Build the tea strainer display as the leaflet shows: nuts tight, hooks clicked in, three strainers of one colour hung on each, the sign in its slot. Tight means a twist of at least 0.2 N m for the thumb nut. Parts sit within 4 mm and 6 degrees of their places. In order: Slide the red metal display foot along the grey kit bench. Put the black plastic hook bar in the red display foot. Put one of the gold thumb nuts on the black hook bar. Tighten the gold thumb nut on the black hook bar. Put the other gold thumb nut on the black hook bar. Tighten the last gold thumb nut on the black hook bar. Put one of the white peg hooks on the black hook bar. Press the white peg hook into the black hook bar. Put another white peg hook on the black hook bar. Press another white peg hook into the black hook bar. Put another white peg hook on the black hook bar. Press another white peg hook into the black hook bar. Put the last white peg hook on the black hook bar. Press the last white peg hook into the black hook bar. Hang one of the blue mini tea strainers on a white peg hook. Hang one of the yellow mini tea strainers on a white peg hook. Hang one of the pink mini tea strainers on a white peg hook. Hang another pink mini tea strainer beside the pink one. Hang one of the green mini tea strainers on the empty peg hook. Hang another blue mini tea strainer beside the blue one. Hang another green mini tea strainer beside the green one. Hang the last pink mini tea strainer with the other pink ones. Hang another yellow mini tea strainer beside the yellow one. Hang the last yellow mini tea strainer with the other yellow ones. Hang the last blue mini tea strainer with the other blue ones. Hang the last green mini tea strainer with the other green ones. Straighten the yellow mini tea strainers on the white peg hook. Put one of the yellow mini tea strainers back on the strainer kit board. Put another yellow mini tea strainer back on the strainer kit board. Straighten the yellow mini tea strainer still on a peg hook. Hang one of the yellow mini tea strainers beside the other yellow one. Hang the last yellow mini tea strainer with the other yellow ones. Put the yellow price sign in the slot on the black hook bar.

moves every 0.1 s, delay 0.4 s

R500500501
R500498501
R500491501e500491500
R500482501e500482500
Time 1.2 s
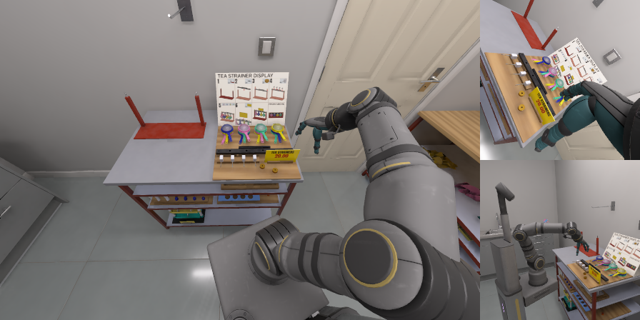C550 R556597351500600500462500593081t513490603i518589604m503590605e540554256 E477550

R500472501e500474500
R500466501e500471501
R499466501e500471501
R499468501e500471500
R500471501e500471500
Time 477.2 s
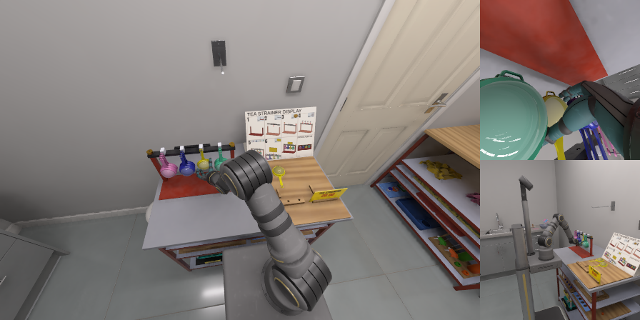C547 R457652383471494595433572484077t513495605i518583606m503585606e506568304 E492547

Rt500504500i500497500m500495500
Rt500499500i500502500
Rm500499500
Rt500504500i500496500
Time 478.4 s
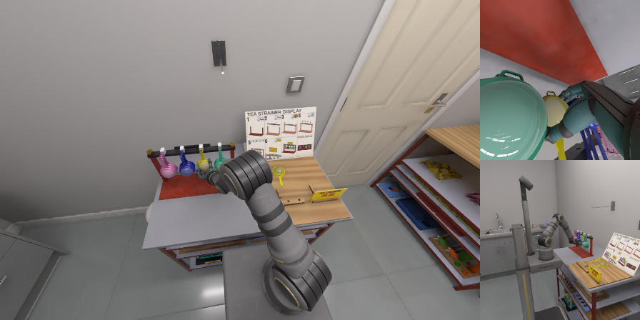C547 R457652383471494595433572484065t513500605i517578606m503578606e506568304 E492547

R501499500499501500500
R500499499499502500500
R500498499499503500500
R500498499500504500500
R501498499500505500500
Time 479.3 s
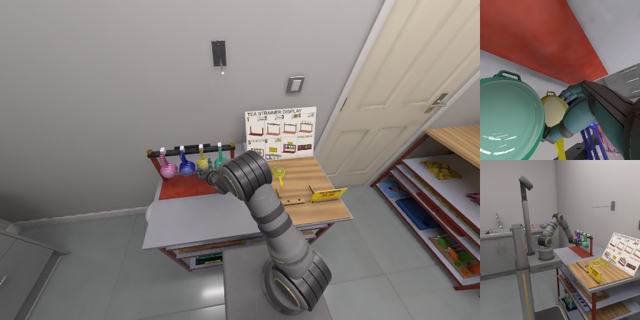C547 R457652383473494596432572485065t513500605i518578605m503578606e505568303 E492547

R500499499499504500500
R501499499499504500500
R501499499500504500500
R501499499500504500500
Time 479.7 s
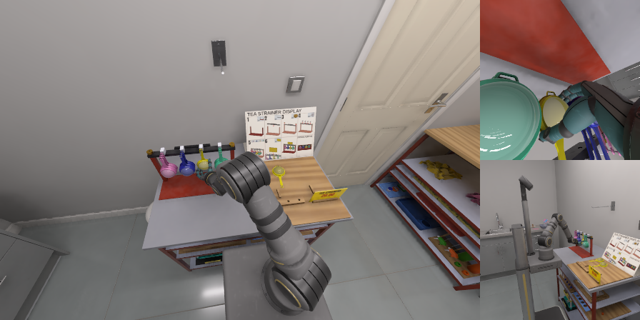C547 R457652382478495597432572488065t513500605i518578605m503578606e504568301 E492547

R500499499500504500500
R500501499499504500500
hold
R501502500
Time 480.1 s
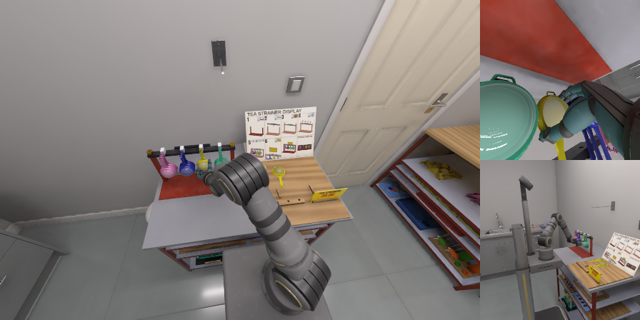C547 R457652382482496598431572491065t513500605i518578605m503578606e503567300 E492547

R501501500
hold
hold
hold
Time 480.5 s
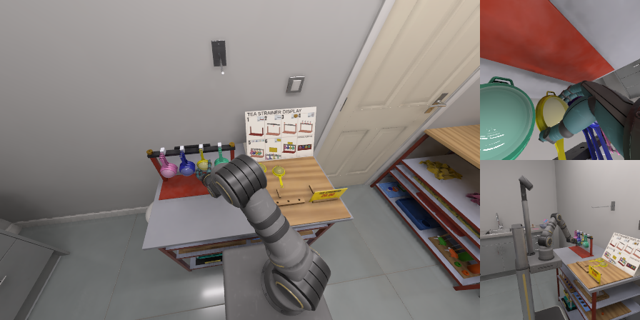C547 R457652381486496599431572493065t513500605i518578605m503578606e502567299 E492547

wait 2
Rt500505500i500497500m500498500
Rt499500500i500500501m500499500
Rt500499500i500501500m500501500
Rt500499500i500502500m500502500
Rt500498501i500502500m500503500
Rt500497500i500503500m500503500
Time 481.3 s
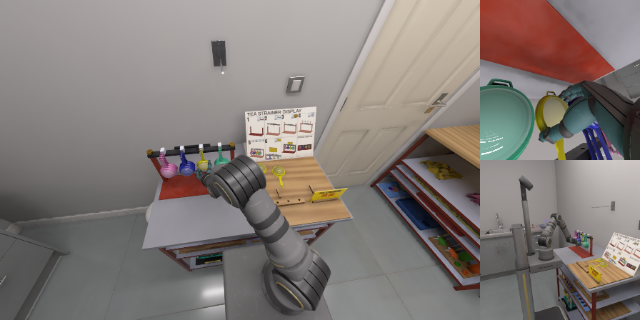C547 R457652381486496599431572493066t513500605i518578605m503578606e502568299 E492547

Ri500504500m500504500
hold
R502500495
R503500485t500499500e502495496
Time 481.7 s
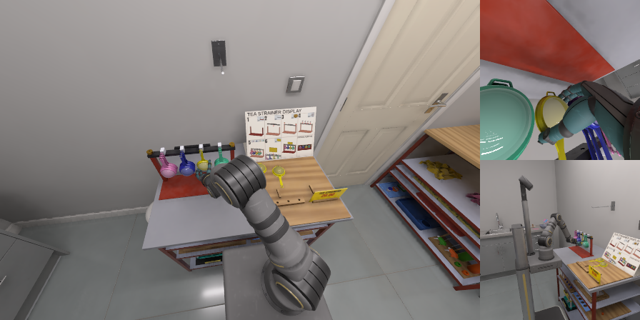C547 R457652381486496599431572493071t512497605i518580606m503580606e502568299 E492547

R505500471t500496499i500503499m500504499e503491490
R507501456
R511497449499505504500
R516489447498514512500m500502500
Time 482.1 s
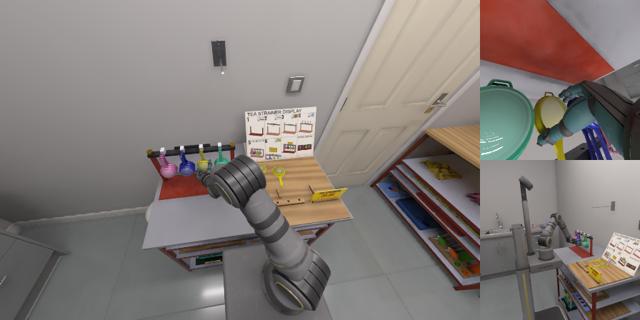C547 R457652381487496599431572493076t513495605i518584606m503583606e502568299 E492547

R523480455496524519500i500501500
R530473467495532526500
R535471478495537529500
R540471486495539530500
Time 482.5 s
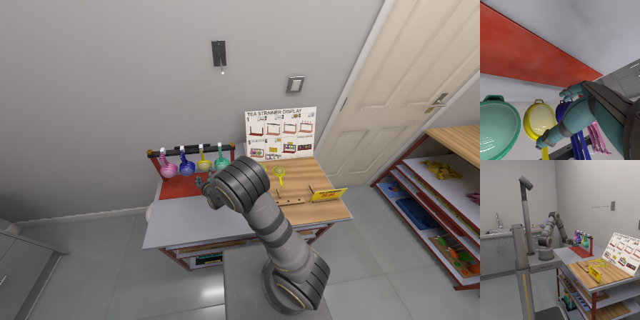C547 R459652368488497599430571494081t512492604i518587605m503587605e503564295 E492547

R544472492496540531500
R547473497496541531500
R549474502498541532500
R550477507498541532500
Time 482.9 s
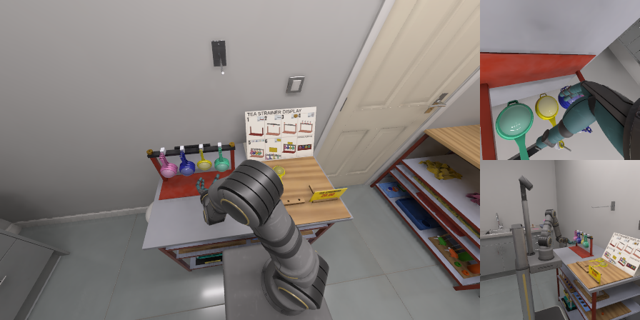C547 R469647357520503598415550516081t513492604i518588605m503588605e506560286 E492547

R551480513500541532500
R552484518500541532500
R553488523500541532500
R555493527499540532500
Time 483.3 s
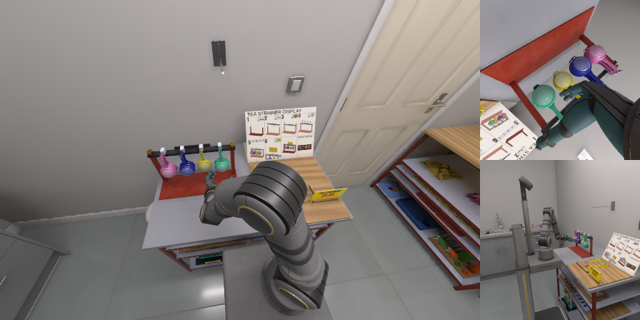C547 R484639355556520581417523551081t513492604i518588605m503588605e513555281 E492547

R556498532499540532500
R558503536499539532500
R559507539500538533500
R562511541501538533500
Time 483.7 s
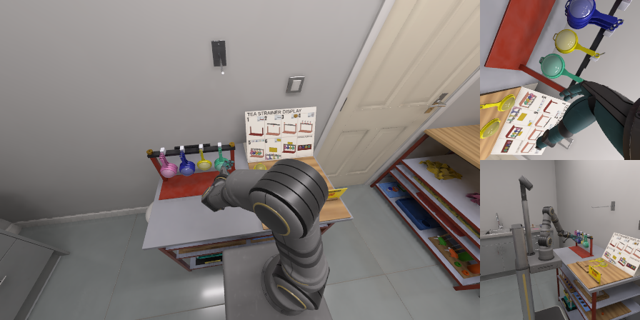C547 R501633360575544550445499583081t513492604i518588605m503588605e519550280 E492547

R564514543502537534500
R565516544503537534500
R564519544505536535500
R563521543507535535500
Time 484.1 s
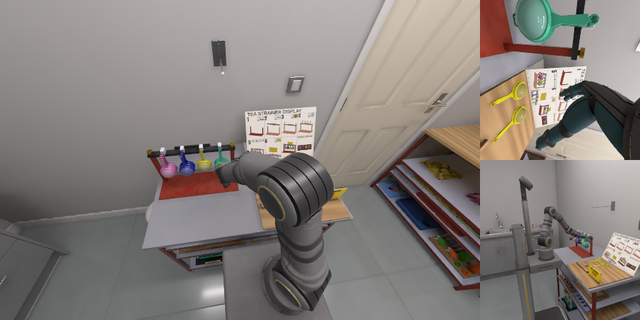C547 R519635369569570518487488598081t513492604i518588605m503588605e521551284 E492547

R562527542508535534500
R560534540510534534500
R551543533509528528500
R535550523507519520500
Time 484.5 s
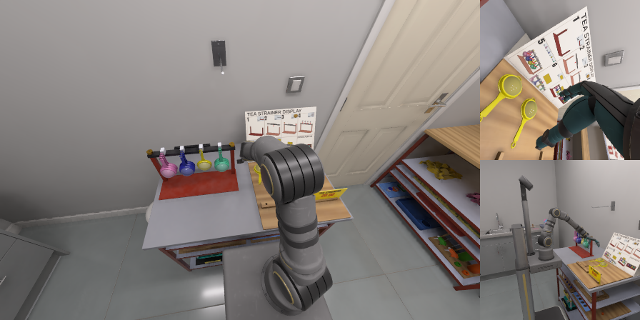C547 R538641382541591497532488594081t513492604i518588605m503588605e523554293 E492547

R519550512504510511500e504527529
R507544505
R502532501
hold
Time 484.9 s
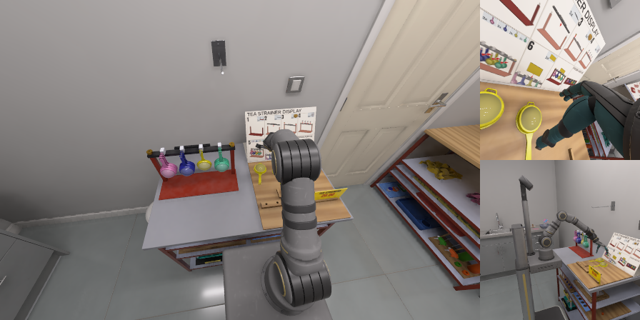C547 R555652394507600497565498576081t513492604i518588605m503588605e530561307 E492547

hold
hold
hold
hold
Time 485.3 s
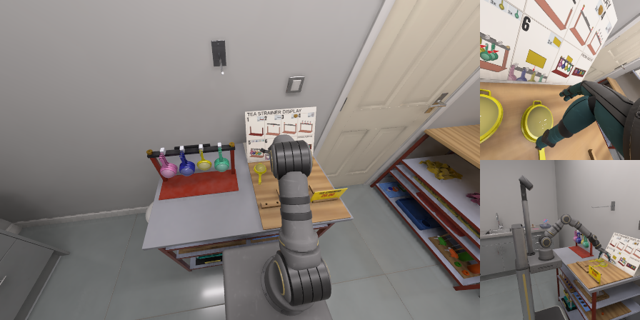C547 R557665396500600500570500572081t513492604i518588605m503588605e531569315 E492547

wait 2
R499508500
R499516499
R498523499500499500500
R499525499
R500523499
